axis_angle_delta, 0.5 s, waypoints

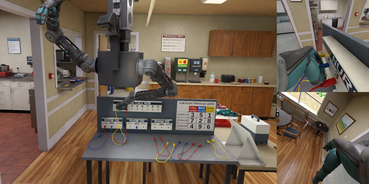R 470 -252 955, 0 0 -100, 100 0 0, 96, tips 15 -12 123, 21 106 124, 4 106 125, -13 107 122. L -281 -81 258, -48 -13 -87, -26 97 0, 4, tips 16 -34 106, 18 -61 108, 6 -45 63, -10 -43 56. Base. Camera 1508 545 812, -95 -25 -19, -26 97 3

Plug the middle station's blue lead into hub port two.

right position: 0.0 0.0 0.0
left position: 0.3 0.0 0.0; rotation: 0.27 -0.95 -0.14 0.2; gripper: 1.1; thumb: -0.1 0.6 -0.1; index: 0.0 -0.3 0.0; middle: 0.0 0.0 0.0; ring: 0.0 0.0 0.0
base: 0.0 0.0 0.0
